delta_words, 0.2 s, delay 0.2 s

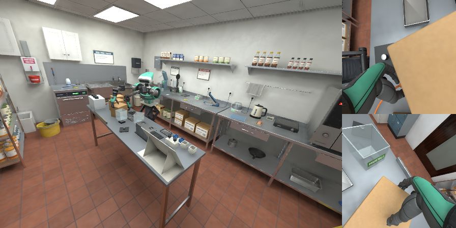R -734 644 1689, 12 95 30, -35 32 -88, 82, tips 15 -6 124, 23 91 127, 6 91 125, -10 40 66, -21 39 60. L -657 765 1877, -59 81 9, -80 -59 12, 20, tips 15 -29 124, 24 -64 125, 7 -64 125, -10 -41 66, -22 -39 59. Base. Camera 1679, 4 38 92, 100 -9 0

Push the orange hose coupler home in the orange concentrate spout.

R right 2 up 1 away 3 tipaway 0 close 1t500500500i500500500m500500500r500500500l500500500 L right 1 up 1 away 1 tipaway 0 close 14t500493500i500509500m500508500r500501501l500500499 B500500500
